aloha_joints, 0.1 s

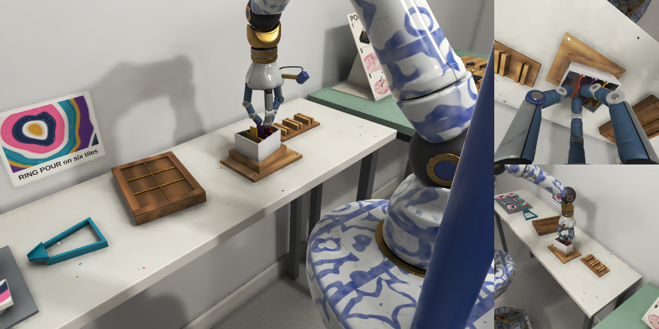R joints -28 28 -34 101 18 55 -112, 523 14 108, 2 -1 -100, -18 98 -2, 15, tips 0 -16 147, 13 8 146, -13 8 147. Torso joints 515. Base. Camera -196 470 492, 75 -42 -51, -51 -86 -4
[-0.493, 0.488, -0.590, 1.761, 0.307, 0.963, -1.961, 0.10, 0.000, -0.016, 0.147, 0.013, 0.008, 0.146, -0.013, 0.008, 0.147, 0.515, 0.000, 0.000, 0.000]

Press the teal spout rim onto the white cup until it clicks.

[-0.523, 0.456, -0.596, 1.737, 0.279, 1.013, -1.917, 0.23, 0.000, -0.026, 0.147, 0.023, 0.013, 0.147, -0.022, 0.013, 0.147, 0.515, 0.000, 0.000, 0.000]
